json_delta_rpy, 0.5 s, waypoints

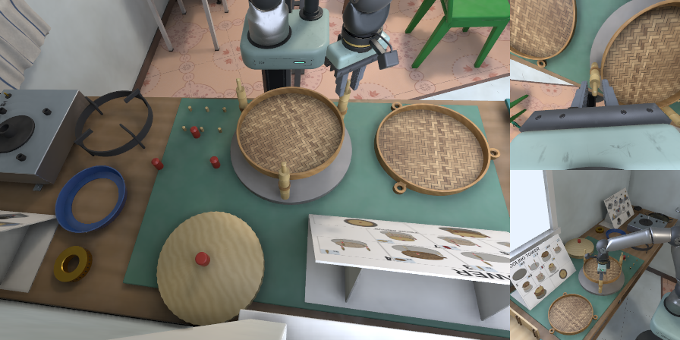R 484 228 176, 0 0 -100, 52 -86 0, 26. Camera 954 124 668, -45 -15 -88, -11 99 -11

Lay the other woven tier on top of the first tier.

{"arm": {"position": {"x": 4.6, "y": 5.9, "z": 17.8}, "rotation": {"roll": 0.0, "pitch": 0.0, "yaw": -1.0}, "grip": 0.33}}
